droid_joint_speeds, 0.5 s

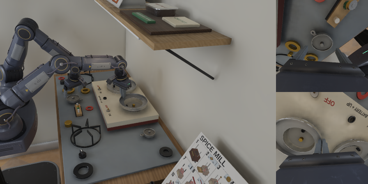R joints -28 71 -44 36 25 75 -25, 684 -52 124, 13 8 -99, -50 87 0, 3. L joints -54 48 -47 105 1 57 134, 398 135 76, -16 27 -95, -87 -50 0, 96. Torso joints 474. Base. Camera 348 -1190 827, 31 81 -50, 94 -33 4

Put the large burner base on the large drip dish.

[0.00, 0.02, -0.01, 0.01, -0.01, -0.03, 0.00, 1.00, 0.02, 0.05, 0.03, -0.01, 0.02, -0.04, 0.00, 0.12, 0.000, 0.000, 0.000, 0.000]
